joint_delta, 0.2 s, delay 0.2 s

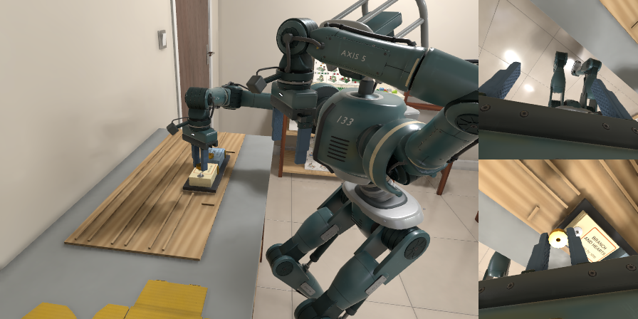R joints 93 28 -79 89 -88 102 -149, 491 -107 121, 1 1 -100, 50 -86 0, 27. L joints -26 135 60 103 135 -100 51, 357 215 309, 0 0 -100, 0 -100 0, 110. Torso joints 251. Base. Camera 619 759 560, -25 -87 -43, -96 27 2

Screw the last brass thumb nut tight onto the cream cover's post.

R488570504543499500455473 B500500500
